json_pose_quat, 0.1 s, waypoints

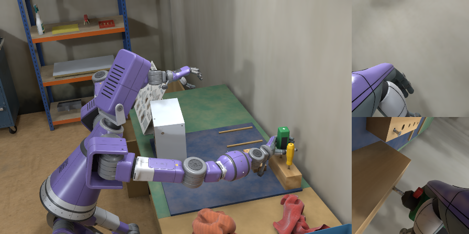R 866 -100 983, 99 -15 -7, 15 99 0, 39, tips 15 21 124, 21 85 125, 4 66 125, -12 67 122. L 559 380 1137, 72 5 -69, -69 -5 -73, 40, tips 15 -19 124, 21 -74 125, 4 -74 125, -13 -75 122. Base. Camera 116 -1457 1999, 15 86 -49, 98 -21 -6
{"right": {"position": [0.866, -0.100, 0.983], "rotation": [0.682, 0.057, 0.728, -0.052], "gripper": 0.039, "thumb": [0.015, 0.021, 0.124], "index": [0.021, 0.085, 0.125], "middle": [0.004, 0.066, 0.125], "ring": [-0.012, 0.067, 0.122]}, "left": {"position": [0.559, 0.380, 1.137], "rotation": [0.290, -0.672, 0.626, -0.268], "gripper": 0.040, "thumb": [0.015, -0.019, 0.124], "index": [0.021, -0.074, 0.125], "middle": [0.004, -0.074, 0.125], "ring": [-0.013, -0.075, 0.122]}, "base": [0.000, 0.000, 0.000]}

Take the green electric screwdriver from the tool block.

{"right": {"rotation": [0.683, 0.054, 0.726, -0.051], "gripper": 0.032, "thumb": [0.015, 0.025, 0.124], "index": [0.022, 0.086, 0.126], "middle": [0.004, 0.058, 0.125], "ring": [-0.012, 0.069, 0.122]}, "left": {"position": [0.560, 0.380, 1.138], "rotation": [0.290, -0.669, 0.630, -0.269], "index": [0.022, -0.075, 0.126], "middle": [0.004, -0.074, 0.126]}}
